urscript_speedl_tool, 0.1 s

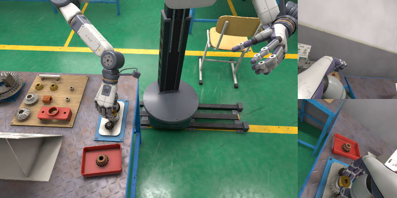R -152 708 495, 1 100 0, -30 0 -95, 23, tips 15 27 124, 21 67 125, 4 65 125, -12 60 121, -28 61 109. L 267 363 447, -87 44 -23, -6 36 93, 96, tips 15 12 123, 21 -106 124, 4 -106 125, -13 -107 122, -28 -104 102. Base. Camera 1547, 0 78 63, 100 0 0

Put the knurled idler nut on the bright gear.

speedl(in_tool([-0.009, 0.006, 0.001, 0.02, -0.08, 2.22]), a=5) # right
rq_move(231) # right
set_thumb([0.000, 0.000, 0.000]) # right
set_index([0.000, 0.000, 0.000]) # right
set_middle([0.000, 0.000, 0.000]) # right
set_ring([0.000, 0.000, 0.000]) # right
set_little([0.000, 0.000, 0.000]) # right
speedl(in_tool([0.000, 0.000, 0.000, 0.00, 0.00, 0.00]), a=5) # left
rq_move(0) # left
set_thumb([0.000, 0.000, 0.000]) # left
set_index([0.000, 0.000, 0.000]) # left
set_middle([0.000, 0.000, 0.000]) # left
set_ring([0.000, 0.000, 0.000]) # left
set_little([0.000, 0.000, 0.000]) # left
set_base([0.000, 0.000, 0.00])
